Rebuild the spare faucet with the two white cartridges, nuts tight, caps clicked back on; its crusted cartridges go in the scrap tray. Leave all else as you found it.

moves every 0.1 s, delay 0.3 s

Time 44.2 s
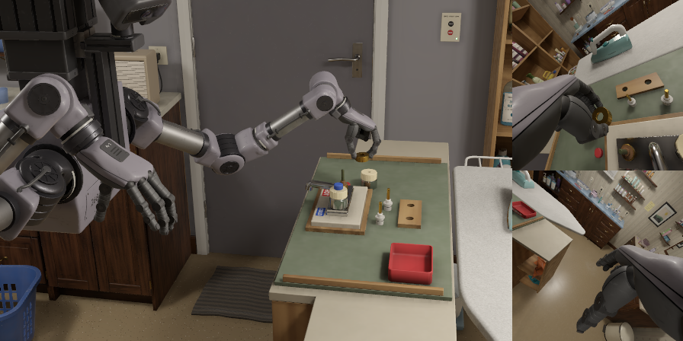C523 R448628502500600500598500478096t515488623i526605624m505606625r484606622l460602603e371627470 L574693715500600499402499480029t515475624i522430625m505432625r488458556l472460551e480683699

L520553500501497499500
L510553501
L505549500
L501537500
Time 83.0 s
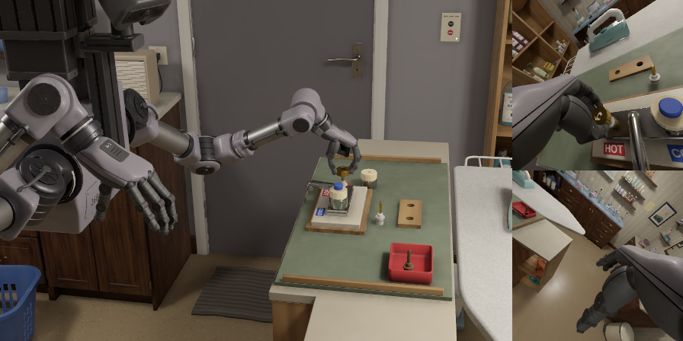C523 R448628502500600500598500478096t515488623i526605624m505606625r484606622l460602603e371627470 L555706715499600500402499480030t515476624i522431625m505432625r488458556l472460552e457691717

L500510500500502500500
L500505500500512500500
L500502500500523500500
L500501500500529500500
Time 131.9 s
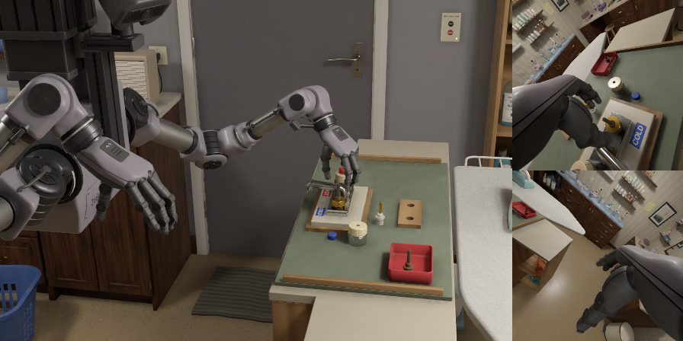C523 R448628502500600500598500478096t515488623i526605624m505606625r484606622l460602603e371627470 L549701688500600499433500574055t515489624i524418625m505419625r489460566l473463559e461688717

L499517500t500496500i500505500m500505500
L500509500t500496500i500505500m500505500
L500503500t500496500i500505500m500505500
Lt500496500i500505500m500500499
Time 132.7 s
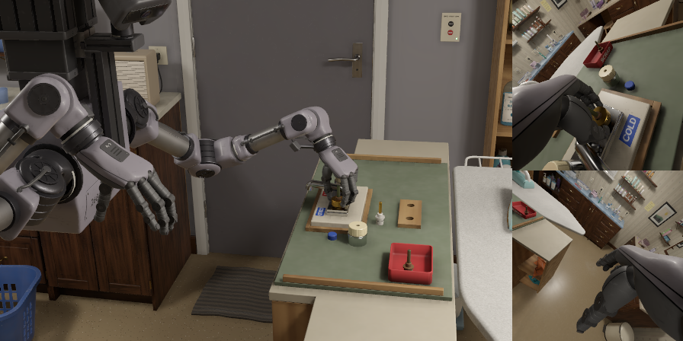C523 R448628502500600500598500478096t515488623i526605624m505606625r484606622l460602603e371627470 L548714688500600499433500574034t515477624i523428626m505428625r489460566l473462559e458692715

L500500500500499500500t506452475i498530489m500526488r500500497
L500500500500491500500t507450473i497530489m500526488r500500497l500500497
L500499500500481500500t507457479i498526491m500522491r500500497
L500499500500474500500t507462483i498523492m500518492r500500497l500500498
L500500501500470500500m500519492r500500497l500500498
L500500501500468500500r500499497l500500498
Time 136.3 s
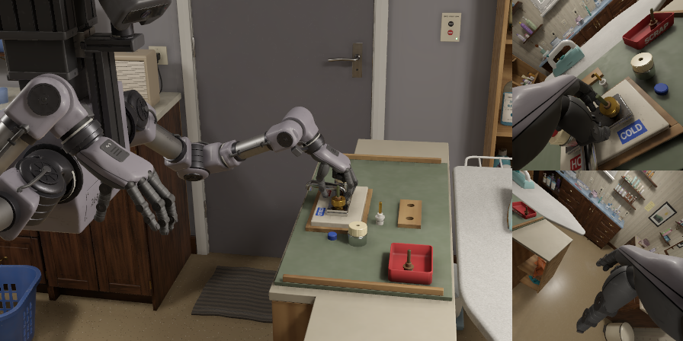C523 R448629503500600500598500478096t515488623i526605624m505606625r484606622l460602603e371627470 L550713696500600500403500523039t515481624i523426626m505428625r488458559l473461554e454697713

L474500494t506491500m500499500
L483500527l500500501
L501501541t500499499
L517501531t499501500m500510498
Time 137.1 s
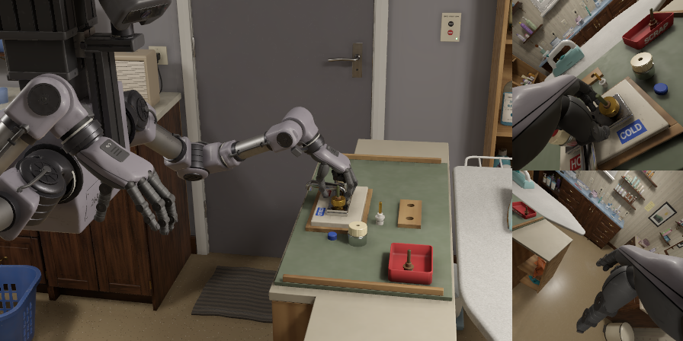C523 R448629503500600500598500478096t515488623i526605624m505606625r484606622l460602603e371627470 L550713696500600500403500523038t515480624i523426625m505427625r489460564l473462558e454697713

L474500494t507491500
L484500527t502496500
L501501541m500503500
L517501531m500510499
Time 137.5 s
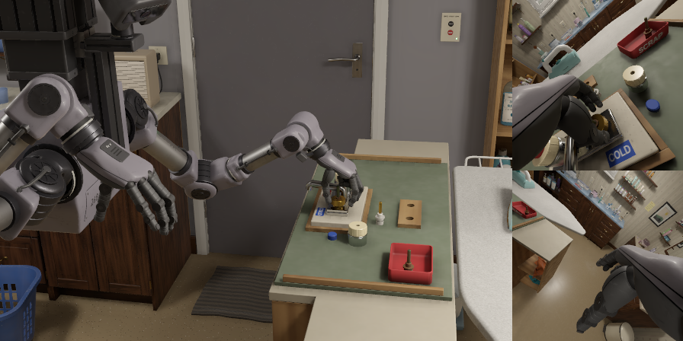C523 R448628502500600500598500478096t515488623i526605624m505606625r484606622l460602603e371627470 L548713684501600500403501523040t514482624i523427625m505427625r489460565l473462559e452702708

L524501507i499510500
L516500473i500503500m500501500
L499500457m500499500
L481500470i500499500l500500501
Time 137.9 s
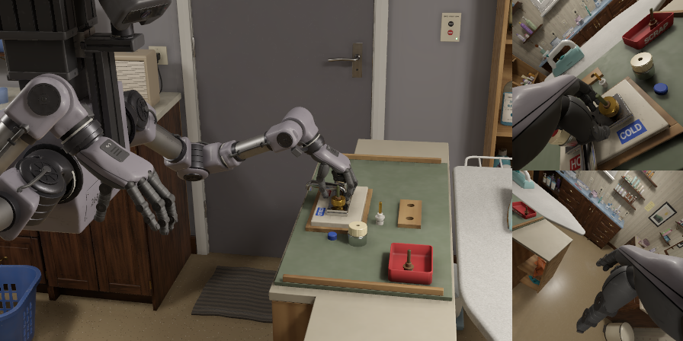C523 R448628503500600500598500478096t515488623i526605624m505606625r484606622l460602603e371627470 L550713696500600500403500523038t515479624i523425625m505427625r489460566l473462559e454697713

L475500493t506492500
L484500527
L500500541t500499500
L517501531m500509499
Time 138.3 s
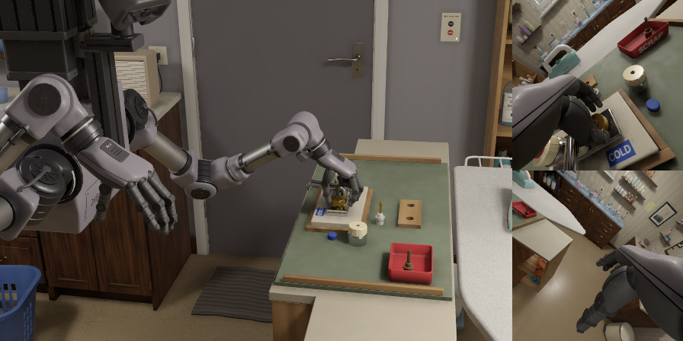C523 R448628502500600500598500478096t515488623i526605624m505606625r484606622l460602603e371627470 L548713684501600500403501523039t515481625i523427625m505427625r489460566l473462559e452702708

L524501506i499510499m500504499
L516500473i500503500m500501500
L498500458
L481501470i500499500m500499500
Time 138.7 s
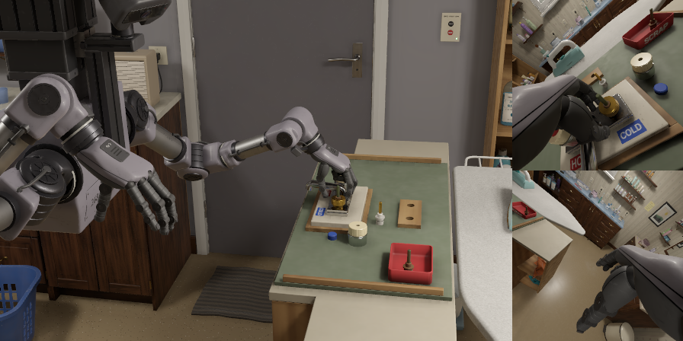C523 R448629503500600500598500478096t515488623i526605624m505606625r484606622l460602603e371627470 L550713696500600500403500523038t515479625i523426625m505427625r489460566l473462560e454697713

L475500494t506492500
L484500527
L501500541t500499500
L517501531m500510499
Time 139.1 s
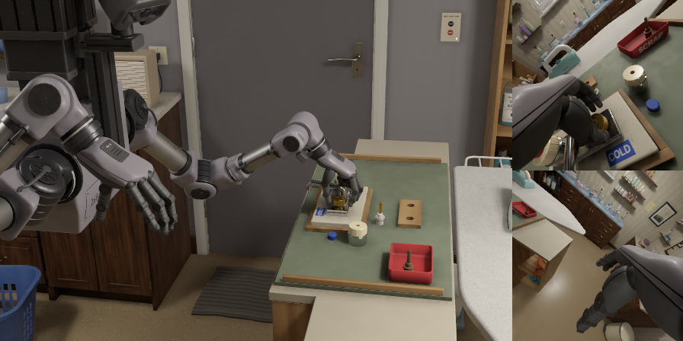C523 R448628502500600500598500478096t515488623i526605624m505606625r484606622l460602603e371627470 L548713684501600500403501523039t514481625i523427625m505427625r489460566l473462560e452702708

L524501507i499510499
L516500473i500503500m500501500
L499500457m500499500
L481500471i500499500
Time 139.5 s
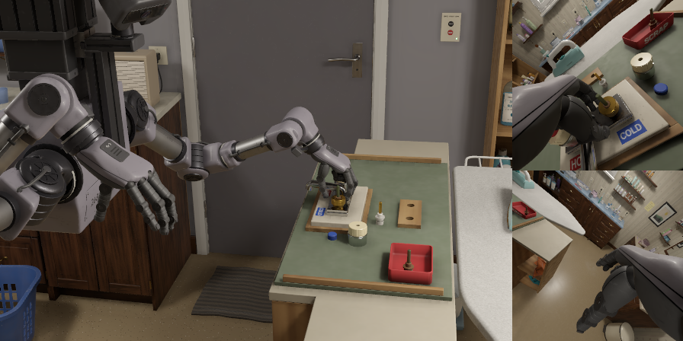C523 R448628503500600500598500478096t515488623i526605624m505606625r484606622l460602603e371627470 L550713696500600500403500523038t515479625i523426625m505427625r489460566l473462560e454697713

L475500494t507492500
L484500527
L498500539t501499499
L507501519t499500500m500509498
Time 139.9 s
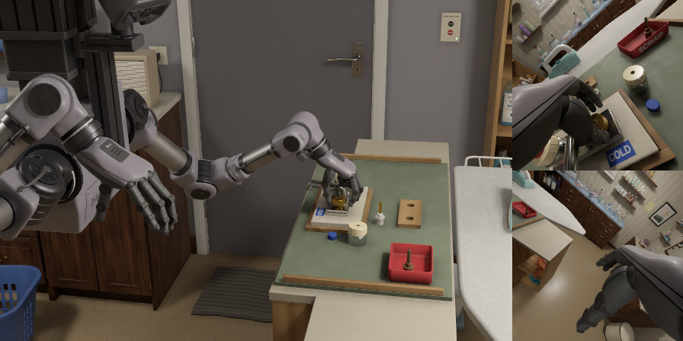C523 R448628502500600500598500478096t515488623i526605624m505606625r484606622l460602603e371627470 L548713684501600500403501523039t514481625i523427625m505427625r489460566l473462560e452702708

L508501490i499510500
L506501478i499509499m500501500
Li499507499
Li500501500
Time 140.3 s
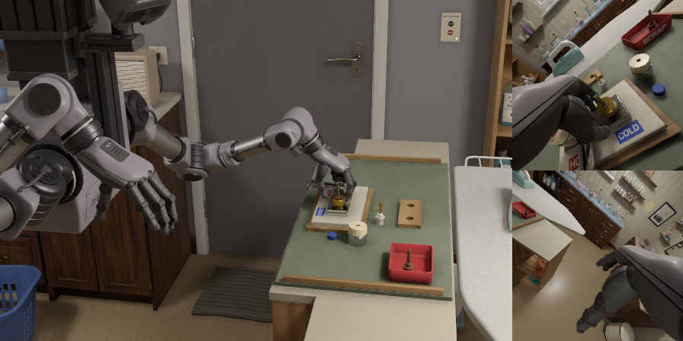C523 R448629503500600501598500478096t515488623i526605624m505606625r484606622l460602603e371627470 L548713693500600500403500523040t515480624i523422626m505427625r489460566l473462560e452698713

L501500500i500499500
hold
Li500499500
hold
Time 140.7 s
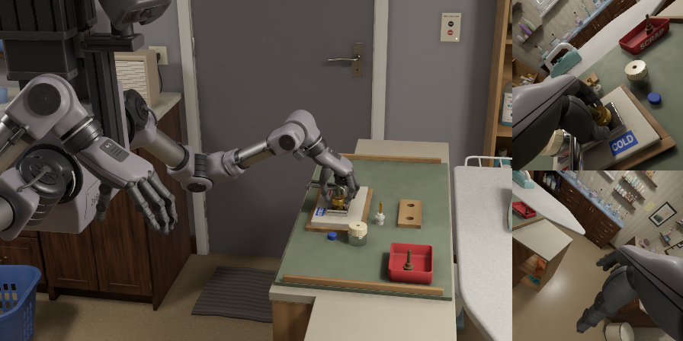C523 R448628502500600500598500478096t515488623i526605624m505606625r484606622l460602603e371627470 L549713688500600500403500523037t515480625i523428625m505427625r489460566l473462560e453700710

hold
L510500512
L517500518
L511499495
L495500466
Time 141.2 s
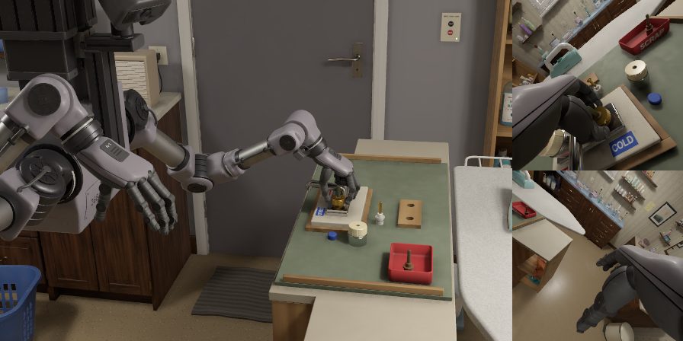C523 R448628502500600500598500478096t515488623i526605624m505606625r484606622l460602603e371627470 L549713688500600500403500523038t515480625i523427625m505427625r489460566l473462560e454699710

L480501469
L474500494t507491499
L484500527t503495499
L500500540t501499500
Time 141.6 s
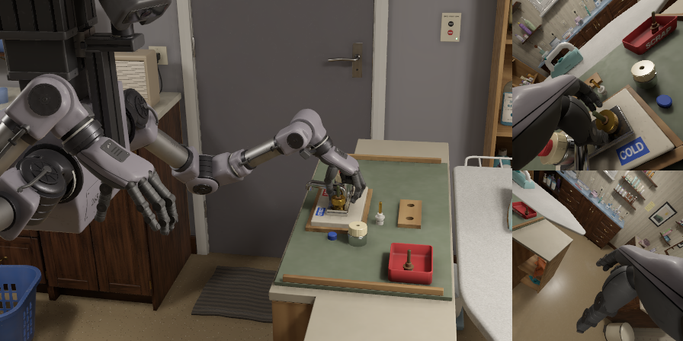C523 R448628503500600500598500478096t515488623i526605624m505606625r484606622l460602603e371627470 L550713685500600499403500523045t511487625i523427625m505427625r489460566l473462560e455703704

L517501531m500509498
L524501507i499509499
L516501472i500503500m500501500
L498500457m500499500
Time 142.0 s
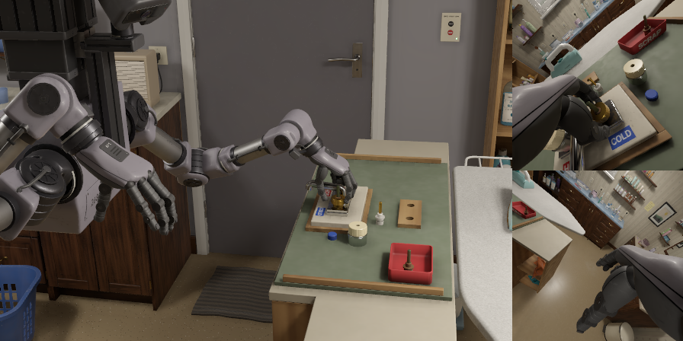C523 R448628502500600500598500478096t515488623i526605624m505606625r484606622l460602603e371627470 L548713694500600500403500523040t515479624i523422626m505426626r489460566l473462560e451695716

L480500470i500499500
L475500493t506491500m500499500
L484500526
L500501541t500499500
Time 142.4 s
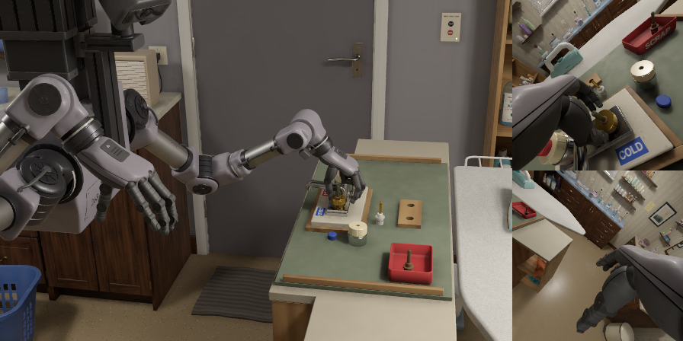C523 R448628503500600500598500478096t515488623i526605624m505606625r484606622l460602603e371627470 L550713685500600500403500523044t512486625i523427625m505427625r489460566l473462560e455703704

L517502531m500509499
L524501507i499509500
L516500472t500501500i500503500m500501500
L499500456
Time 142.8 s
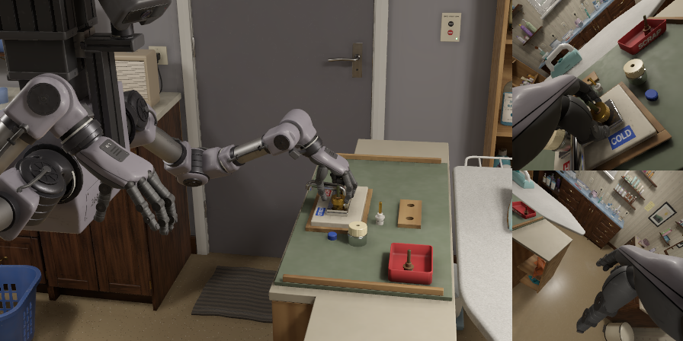C523 R448628502500600500598500478096t515488623i526605624m505606625r484606622l460602603e371627470 L548713694500600500403500523041t515479625i523422626m505425625r489460566l473462560e451695716

L480500470
L474500493t507491500i500499500
L484500527t502496499
L499500539t500499500
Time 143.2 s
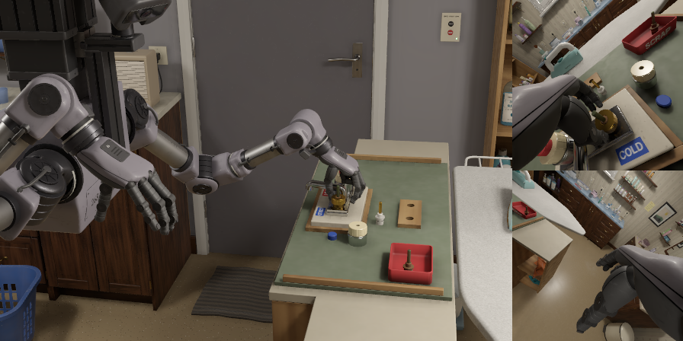C523 R448628503500600500598500478096t515488623i526605624m505606625r484606622l460602603e371627470 L550713685500600500403500523044t512486625i523427625m505427625r489460566l473462560e455703704

L507500519m500509499
L508499488500502501500i499509499m500503499
L507499477500517500500i499507499
L503499489500530500500i499507499m500499500
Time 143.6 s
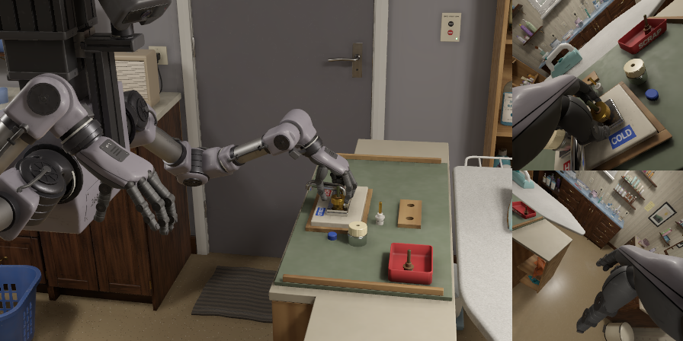C523 R448628502500600500598500478096t515488623i526605624m505606625r484606622l460602603e371627470 L547713694501600500403500523041t515480624i523421626m505426626r489460566l473462560e450696717

L500499502500523500500i500501500
Li500498500
L500500499500502500500
Li500499500
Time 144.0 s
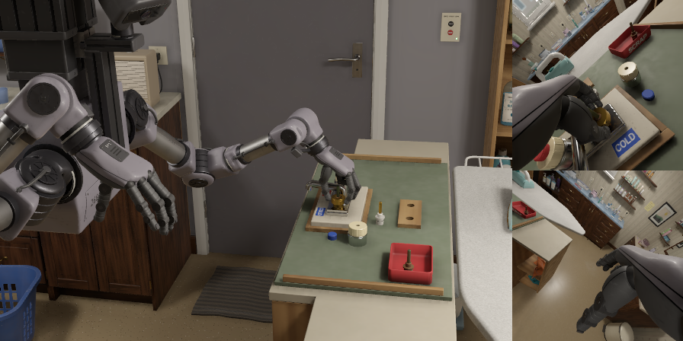C523 R448628503500600500598500478096t515488623i526605624m505606625r484606622l460602603e371627470 L549712688500600500412500547037t515480625i523428625m505427625r489460566l473462560e455695714

hold
hold
Lt500497500i500501500m500502500
L500500500500499500500t500494500i500504500m500505500
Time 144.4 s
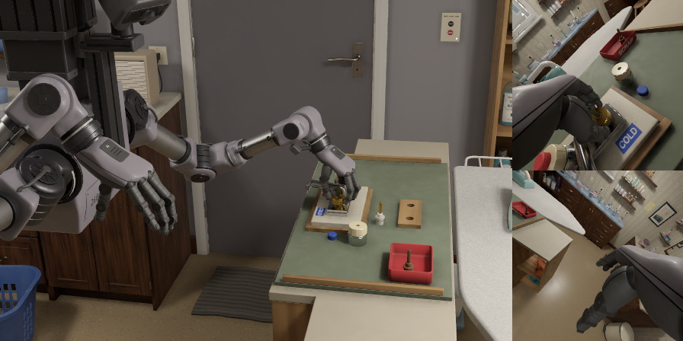C523 R448628502500600500598500478096t515488623i526605624m505606625r484606622l460602603e371627470 L549712688500600500414500551038t515480625i523427625m505427625r489460566l473462560e455695714

Lt500494500m500505500
L500500500500500500500t500500499i500504500m500505500
Lt500493498i500502499m500502499
Lt501482495i500507498m500507497r500500498l500500498
Lt502471491i499511497m500511495r500500497
Lt503470490i499513497m500513495r500500497l500500497
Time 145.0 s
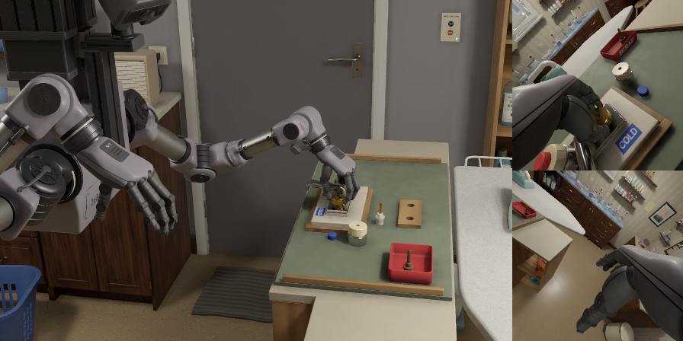C523 R448628502500600500598500478096t515488623i526605624m505606625r484606622l460602603e371627470 L549712688500600500414500550033t515478624i523430625m505431626r489460566l473462560e455695714

Lt503471491r500500497
Lr500500497l500500498
L500498500r500500497l500500498
L501498500500499500500r500499497l500500498
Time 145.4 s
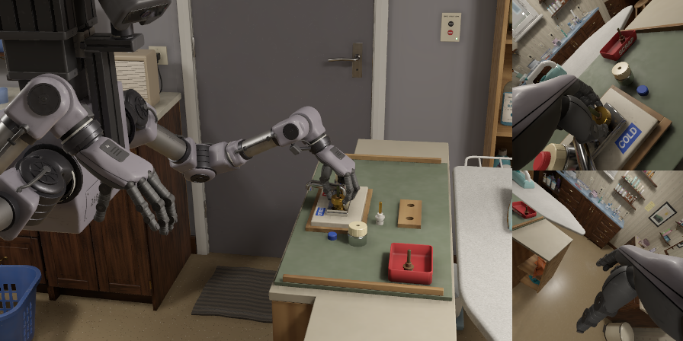C523 R448628502500600500598500478096t515488623i526605624m505606625r484606622l460602603e371627470 L549712688500600500414500550030t514475624i523430625m505431625r489460562l473462557e455695715

L501497500500490500500
L501497500500481500500t504472491r500499498l500499498
L501497500500475499500
L501497500500473499500t507472491r500499498l500499498
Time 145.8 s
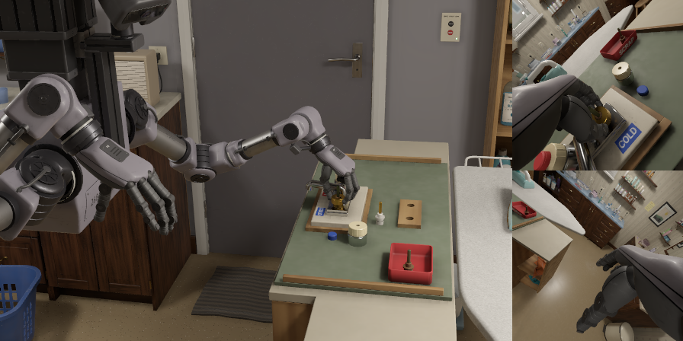C523 R448628502500600500598500478096t515488623i526605624m505606625r484606622l460602603e371627470 L549712688499600500411500546030t514475624i523430625m505431625r488459558l473462554e454696714

L500497500500472500500
L500497499500475500500
L500491500500484501500i499514496r500499500l500499499
L500481500
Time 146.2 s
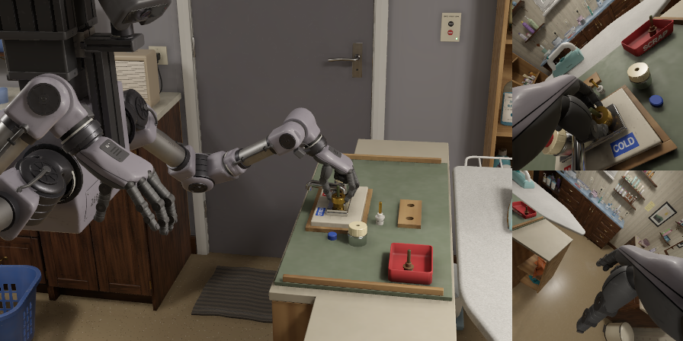C523 R448628502500600500598500478096t515488623i526605624m505606625r484606622l460602603e371627470 L549711688501600499401501510029t515475624i523430625m505432625r488458556l472461552e454702706

L500467500501499500500t503479494i499510498m500508497r500499500l500499499
L498459497501501500500t503480494
L494464492500505500500
L490477486500510500500t502480494
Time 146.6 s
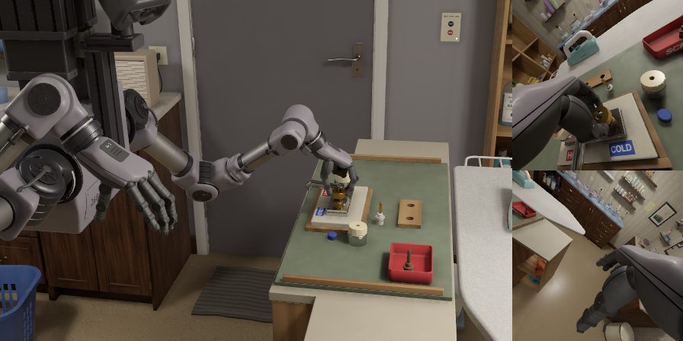C523 R448628502500600500598500478096t515488623i526605624m505606625r484606622l460602603e371627470 L549703688500600500400500496029t515475624i523429625m505432625r488457556l472460551e459702702

L487489484500514501500t502479494i499511497m500509497
L487496482500517501500t501481494m500508497
L487499481500518500500t501478494i499512497m500510497
L486500480500518500500t502475492i499513497m500511496
